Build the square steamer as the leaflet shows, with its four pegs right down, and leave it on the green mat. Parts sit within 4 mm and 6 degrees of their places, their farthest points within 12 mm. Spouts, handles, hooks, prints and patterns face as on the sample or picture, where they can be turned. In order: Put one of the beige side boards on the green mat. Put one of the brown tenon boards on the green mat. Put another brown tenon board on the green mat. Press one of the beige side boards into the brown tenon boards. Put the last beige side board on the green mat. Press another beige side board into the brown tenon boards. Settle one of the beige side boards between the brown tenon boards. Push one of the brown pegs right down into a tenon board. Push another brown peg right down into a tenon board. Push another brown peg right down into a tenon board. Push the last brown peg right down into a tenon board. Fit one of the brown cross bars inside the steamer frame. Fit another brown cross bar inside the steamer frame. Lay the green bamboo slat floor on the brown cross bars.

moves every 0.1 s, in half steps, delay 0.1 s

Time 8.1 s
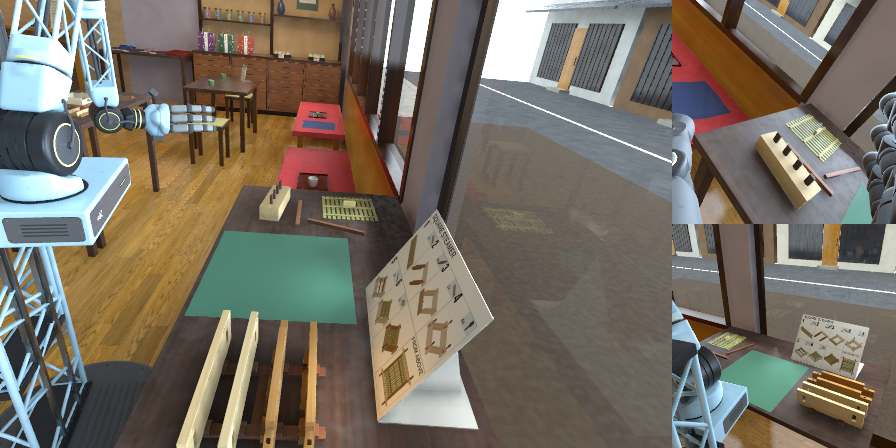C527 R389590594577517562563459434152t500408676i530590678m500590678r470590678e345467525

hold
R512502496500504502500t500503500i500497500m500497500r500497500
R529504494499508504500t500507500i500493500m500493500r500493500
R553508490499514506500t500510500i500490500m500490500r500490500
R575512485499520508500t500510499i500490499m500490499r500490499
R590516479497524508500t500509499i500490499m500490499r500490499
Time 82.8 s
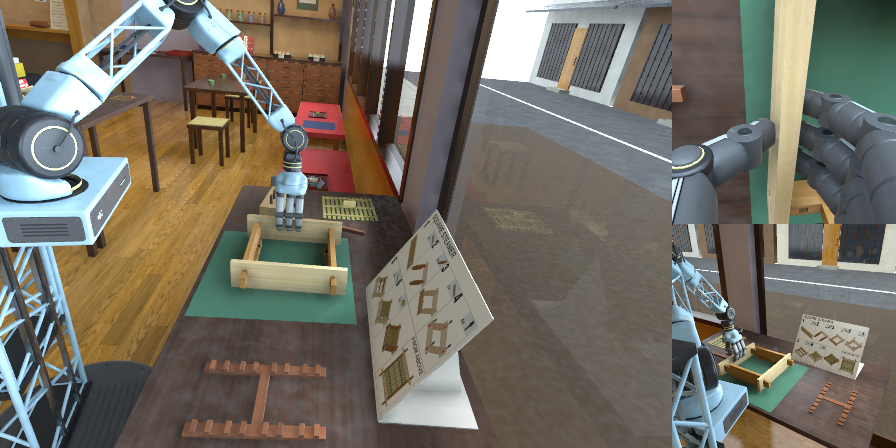C527 R475652544500599486502486401009t500483674i530515678m500515678r470514678e397498545

Rt500507498i500496499m500496499r500496499
Rt500499500i500501500m500501500r500501500
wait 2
Rt500499499i500501499m500501499r500500499
Rt500497500i500503500m500503500r500503500
Rt500492500i500508499m500509499r500509499
Rt500486501i500511500m500512499r500514499
Rt500485502i500512501m500513500r500514500
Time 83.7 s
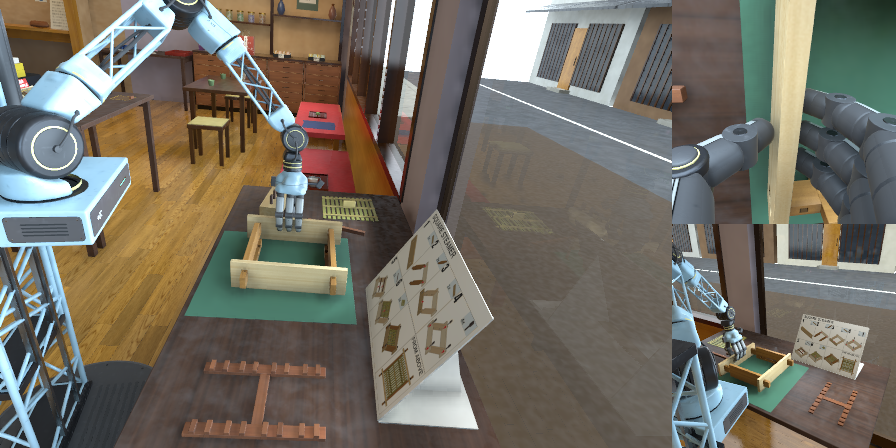C527 R475652544500599486501486401022t500476674i530522677m500521678r470521678e397498545

Rt500486501i500512500m500512500r500513500
Rt500487501i500512500m500512500r500511500
Rt500487500i500512500m500512500r500511500
Rt500487500i500512500m500512500r500511500
Rt500487500i500512500m500511500r500512500
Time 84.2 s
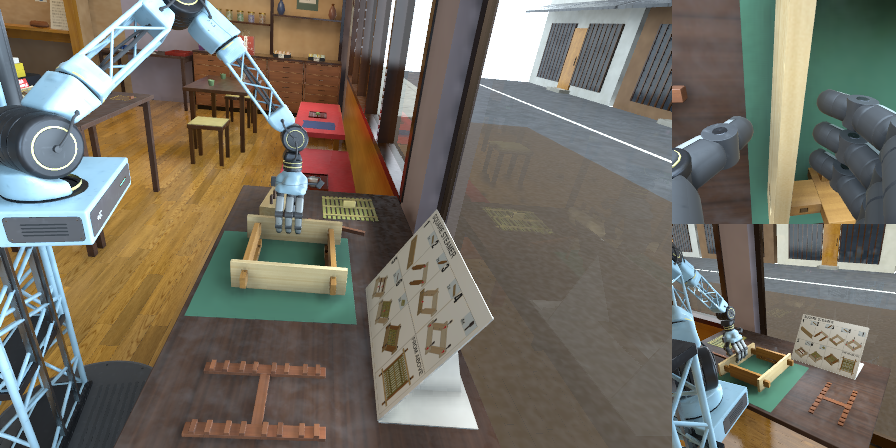C527 R475652544500599486501486401060t500457676i530540678m500540678r470539678e397498545

Rt500487500i500512500m500512500r500512500
Rt500487500i500512500m500512500r500512500
Rt500488500i500511500m500512500r500511500
Rt500492500m500508500r500508500
Rt500497500
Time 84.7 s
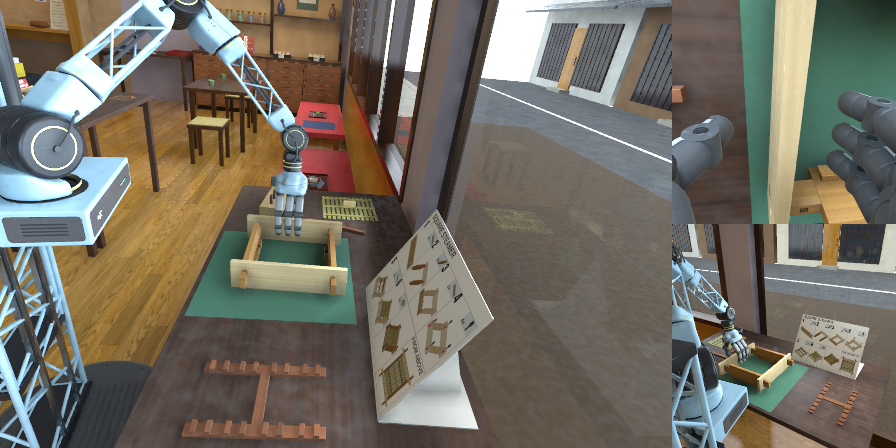C527 R475652544500599486501486401095t500439676i530557678m500557678r470557678e397498545

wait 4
R500498500
hold
hold
hold
R500498500
R500482498
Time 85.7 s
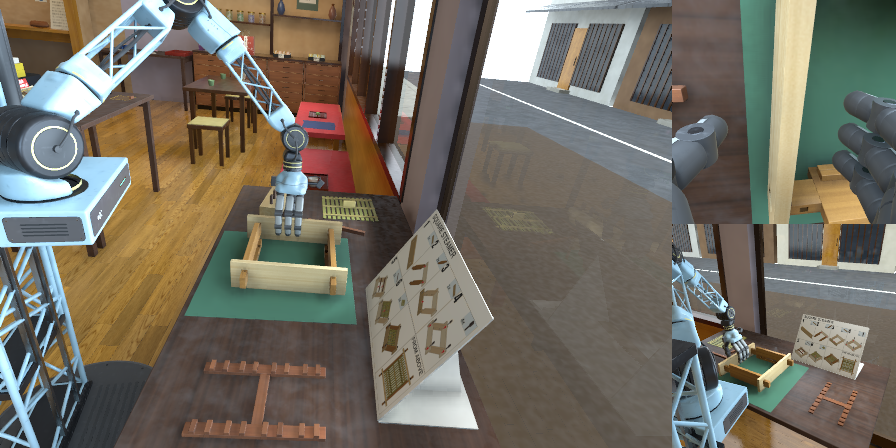C527 R475652545500599486501486401099t500437676i530559678m500560678r470559678e397498545

R500464498
R498442498502500500500
R493430497502496502500
R471442482509486509500
R451466469516474514500
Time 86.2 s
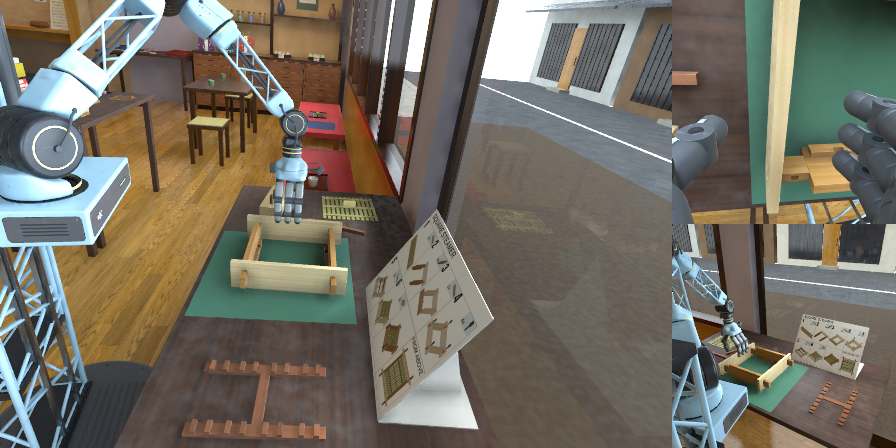C527 R472638543498599489507489401099t500437676i530559678m500560678r470559678e393487537

R448488463518470516500
R451502469516474516500
R465512479512482512500
R480514487507490507500
R491510495503496504500
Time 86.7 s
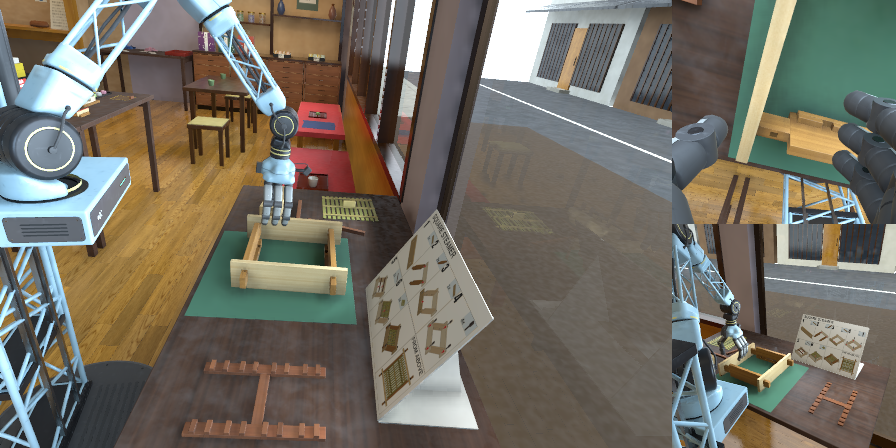C527 R461638536489599500526503404099t500437676i530559678m500560678r470559678e398478524

R496504499500498502500
hold
hold
R498516498
R494536499e516520514
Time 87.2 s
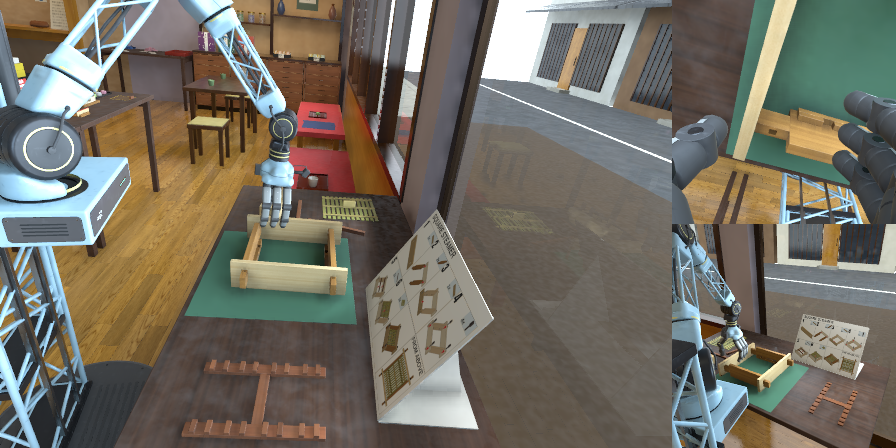C527 R460640536488599501528504404099t500437676i530559678m500560678r470559678e400479523

R494554499e525530519
R493560497e531534518
R493554493e530530512
R493544493502500500500e525524509
R495532495e519518505
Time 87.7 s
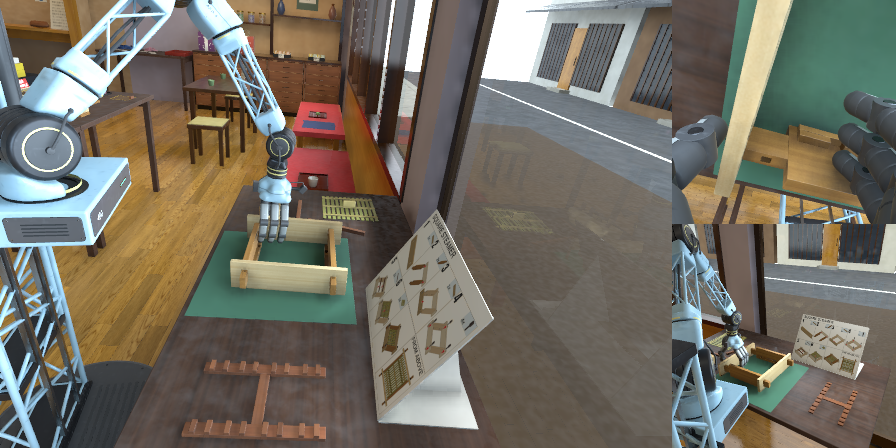C527 R458654535487599501528505404099t500437676i530559678m500560678r470560678e407487527

R497524496500500500500e515514504
R498514498
hold
hold
Rt500514500
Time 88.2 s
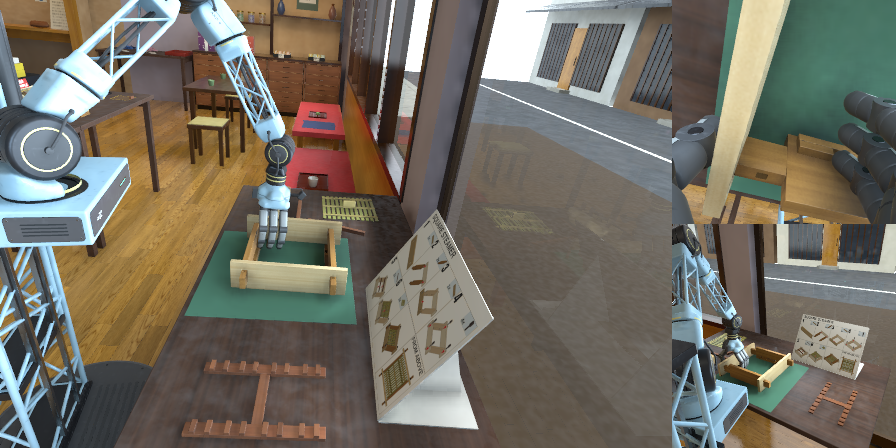C527 R458657535487599500528504404099t500437676i530559678m500560678r470559678e408489529

Rt500524500
Rt500521501
Rt500520501
R500502498t500519500
Rt500520499
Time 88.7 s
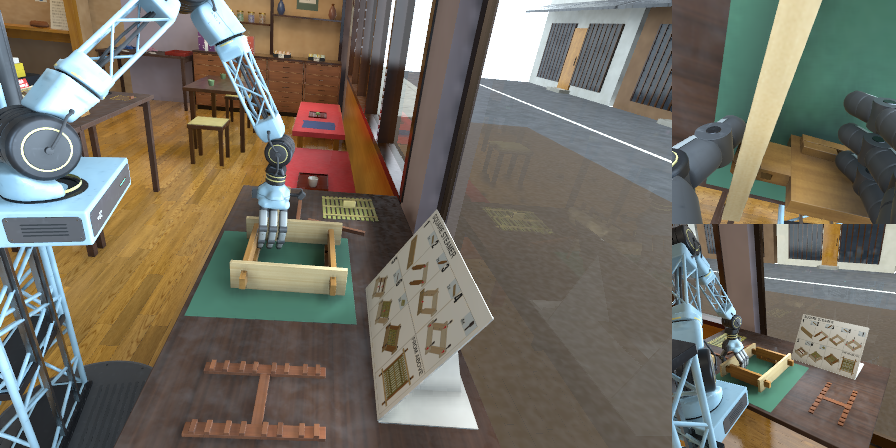C527 R458657535487599500528504404078t500459678i530559678m500560678r470563678e408489529

Rt500520498
Rt500520498
Rt500518498
Rt500518497
Rt500518496
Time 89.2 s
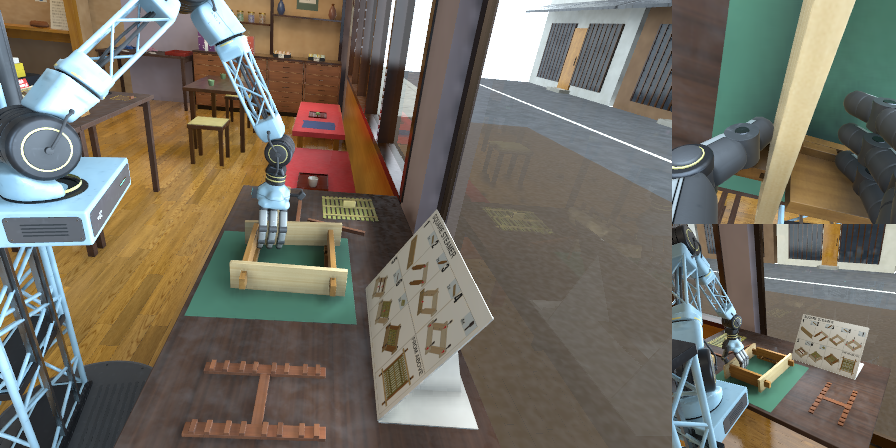C527 R458657535487599500528504404055t500482676i530559678m500560678r470562678e408489529

Rt500517496
Rt500513496
Rt500507497
Rt500498498r500494501
Rt500487499r500500501
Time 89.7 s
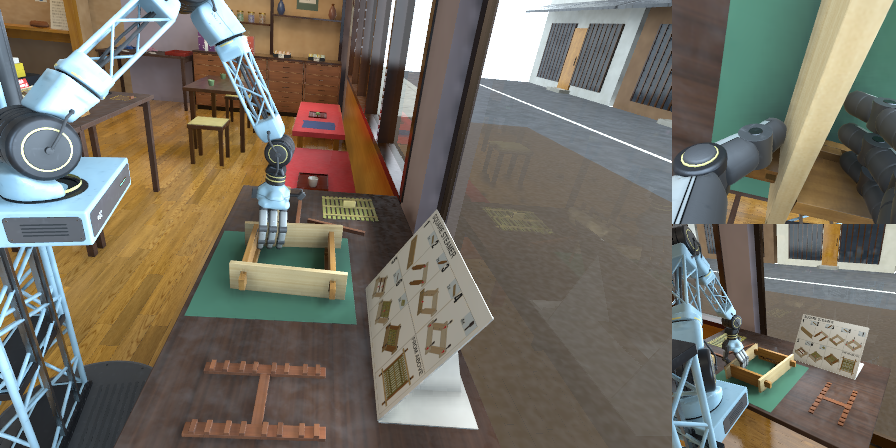C527 R458657535487599500528504404046t500491675i530559678m500560678r470566677e408489529

Rt500490497r500501500
Rt500489498r500501500
Rt500487501
Rt500491503
Rt500495503
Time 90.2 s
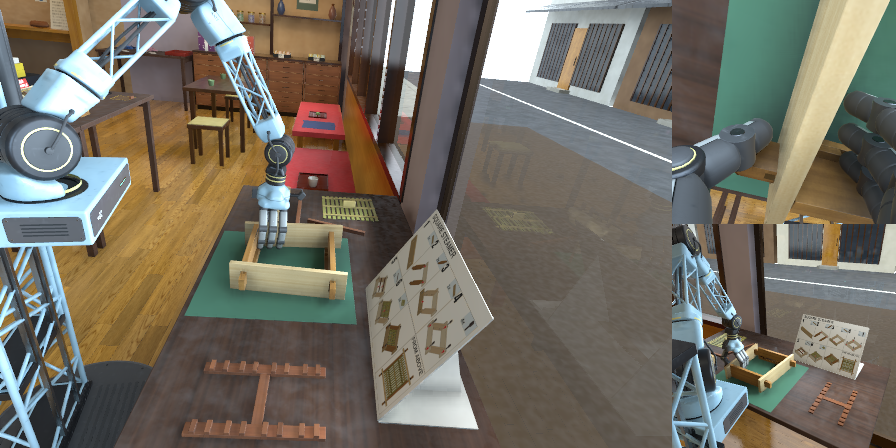C527 R458657535487599500528504404061t500476674i530559678m500560678r470566677e408489529

hold
hold
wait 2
R504488499
R506472499
R506452499
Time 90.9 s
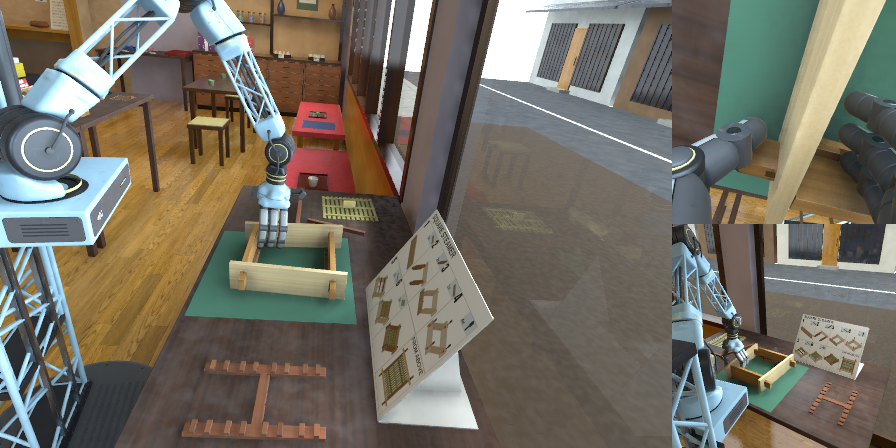C527 R458655535487599501528504404064t500473676i530559678m500560678r470567677e408488528

R504436499t500498500
R504426501
R506424499t500497500
R506438499
R504456501
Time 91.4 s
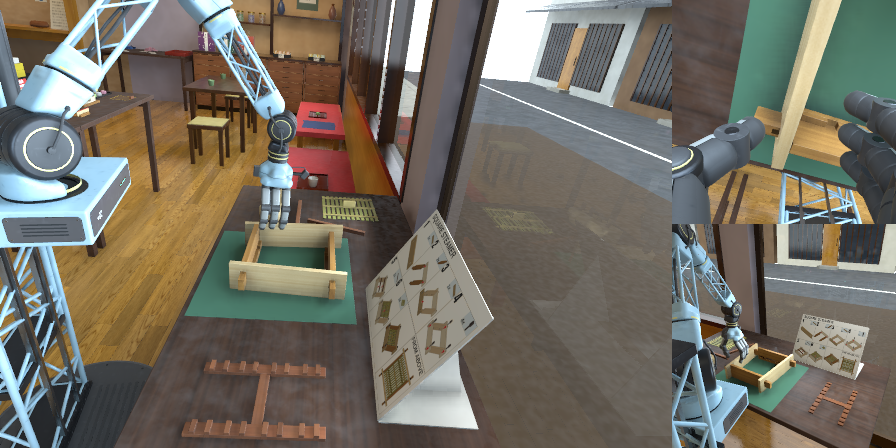C527 R460638535488599501528505404066t500471676i530559678m500560678r470567677e399479523

R502480500
R500494500
hold
hold
R514502498500506498500t500480500i500489500m500488500r500481501
R530502496501512494500t500477500i500492500m500492500r500485501
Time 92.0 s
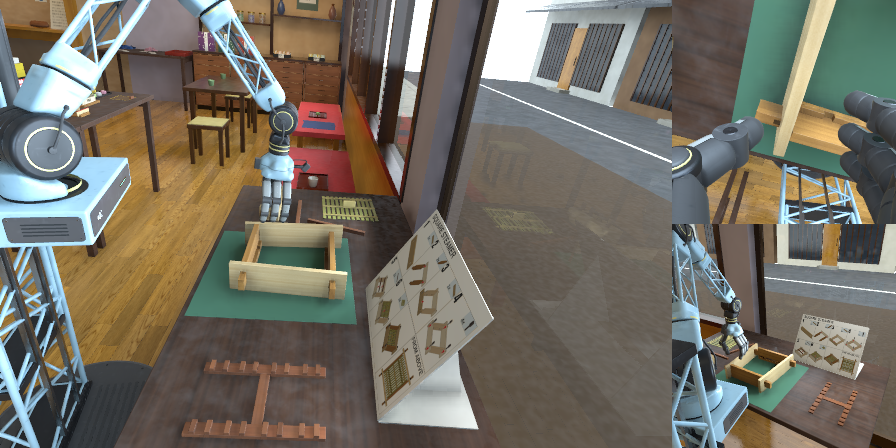C527 R460634535488599501528505404067t500469676i530559678m500560678r470566677e397476521

R547504491501518492500t500476500i500497500m500497500r500491501
R561506489501524490500i500503500r500501500
R575508489500530486500m500503500r500502500
R581510488500532484500
R581508489502532484500
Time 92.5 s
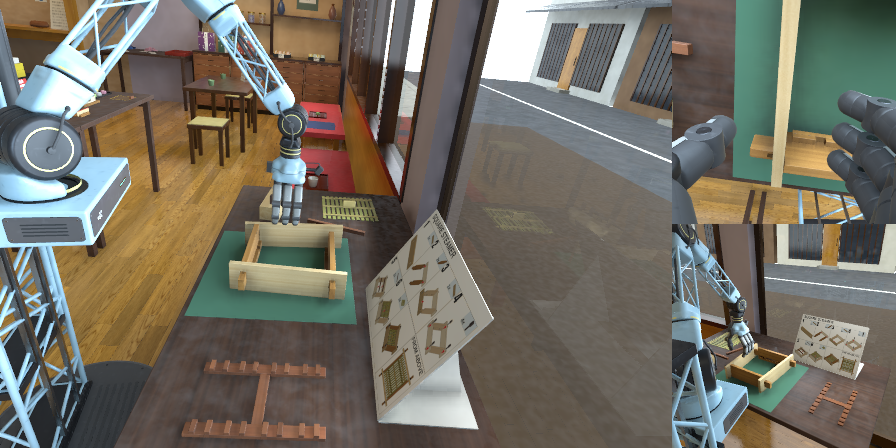C527 R476635533497600503506503400087t500444676i530555678m500554678r470555678e402481524

R581508487502532484500
R573506488502530486500
R561508491500526488500
R540510494501518492500
R522514497499508494500
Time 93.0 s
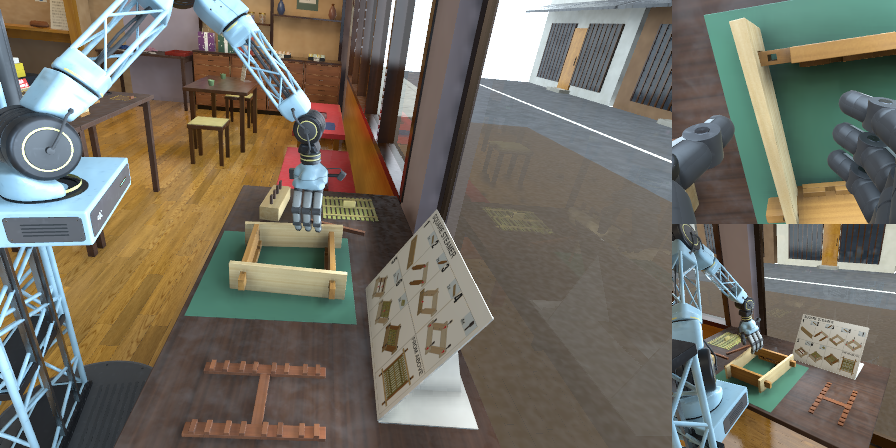C527 R495637530509600503482505402088t500443676i530555678m500555678r470555678e407486527

R510510499
hold
hold
hold
R500516500502502500500e505510507
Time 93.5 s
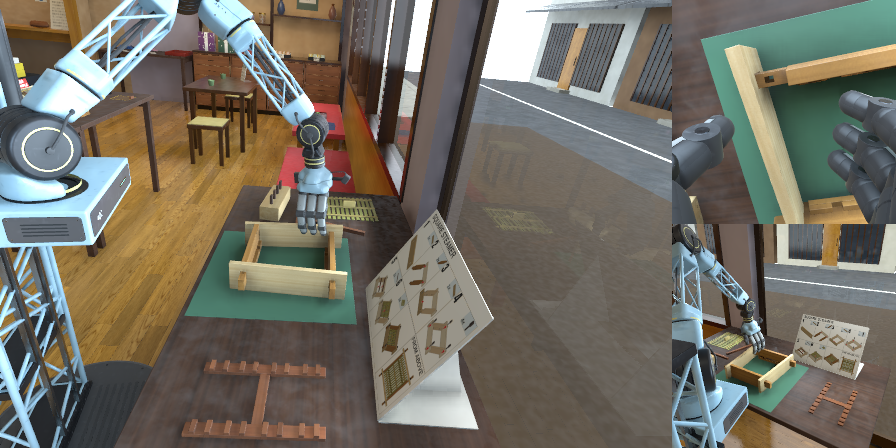C527 R498639530512599502478505403088t500443676i530555678m500555678r470555678e408488528

R504534499e516520510
R506552499e525528509
R506558497500500498500e531530504
R505552495
R507542495
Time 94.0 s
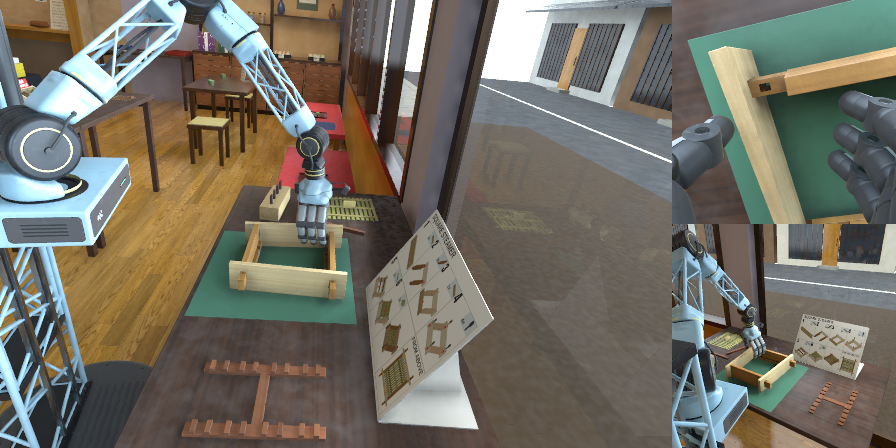C527 R499649529512599503477505403088t500443676i530555678m500555678r470555678e413494530

R505532495
R502524498
R500512500
hold
hold
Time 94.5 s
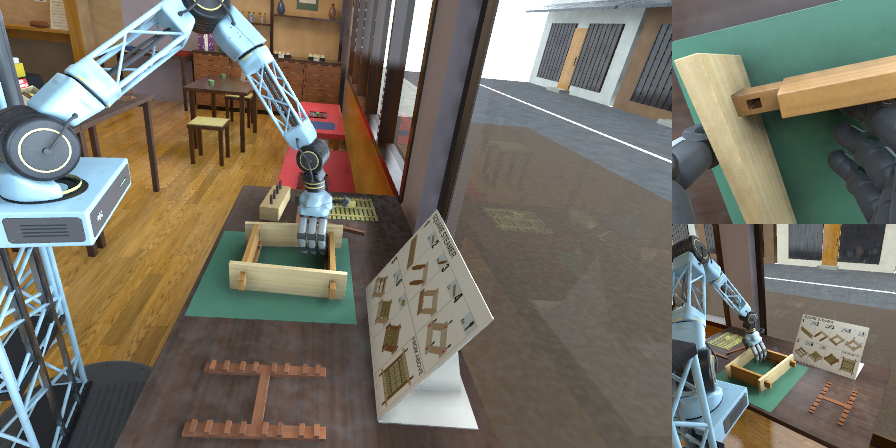C527 R500657529513599502477505403088t500443676i530555678m500555678r470555678e418499530

R500502498
Rt500512500
Rt500521501
Rt500521501
Rt500521500
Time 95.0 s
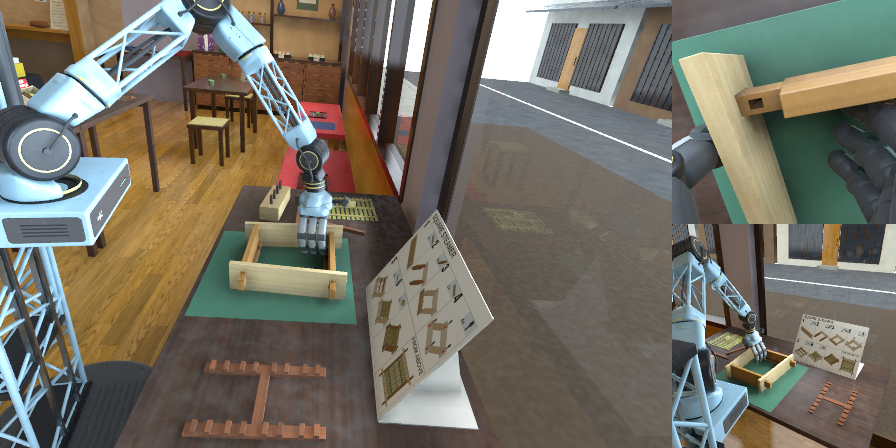C527 R500657529513599502477505403076t500455677i530557678m500555678r470555678e418499530

Rt500522498
Rt500524496
Rt500522496
Rt500520496
Rt500518496
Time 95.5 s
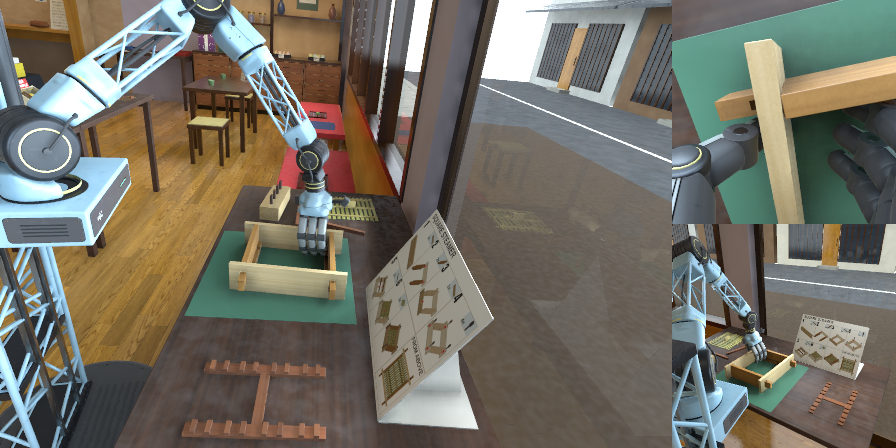C527 R500657529513599502477505403050t500482675i530558678m500555678r470555678e418499530

Rt500514497
Rt500507499
Rt500499500
Rt500491501
Rt500486500i500500501
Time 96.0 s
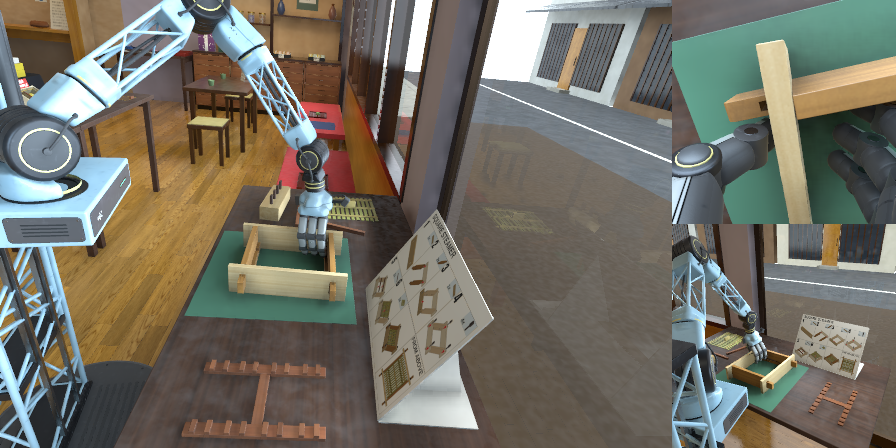C527 R500657529513599502477505403047t500485675i530561677m500555678r470555678e418499531

Rt500488498i500501500
Rt500489499
Rt500497500
Rt500500501
Rt500503501
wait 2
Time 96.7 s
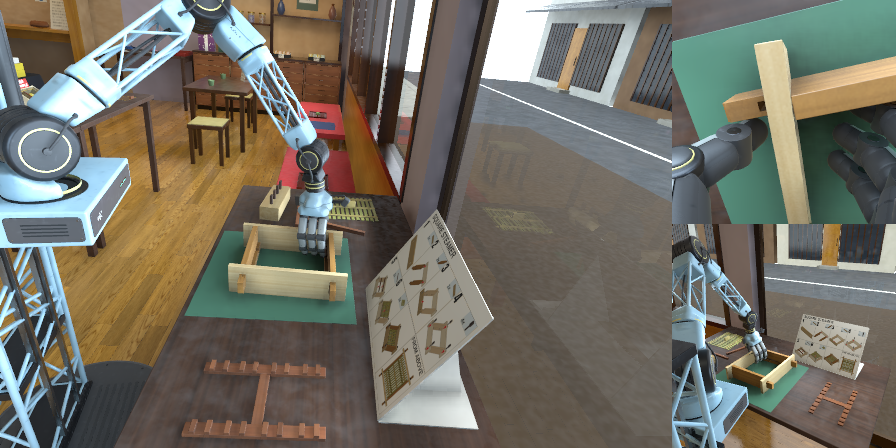C527 R500657529513599502477505403057t500475675i530562677m500555678r470555678e418499530

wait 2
R506502499
R510502501
R514500500
R514500500
R516500500
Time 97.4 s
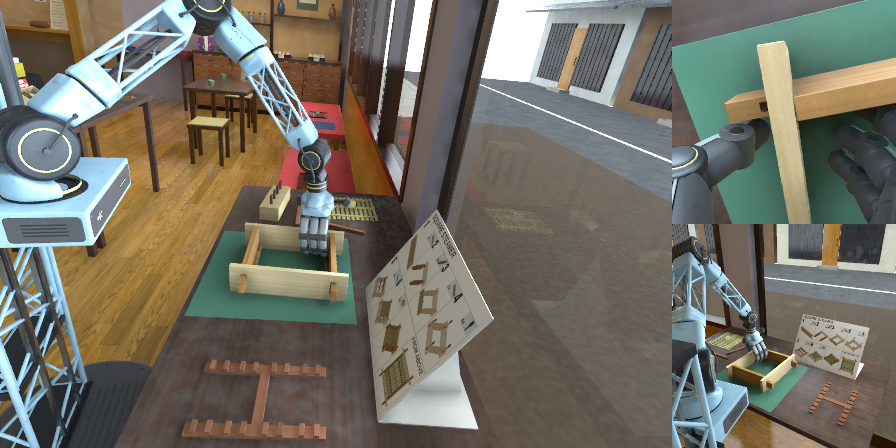C527 R502657529513599502477505403056t500476675i530563677m500555678r470555678e419500531

R514502500
R510502499
hold
hold
hold
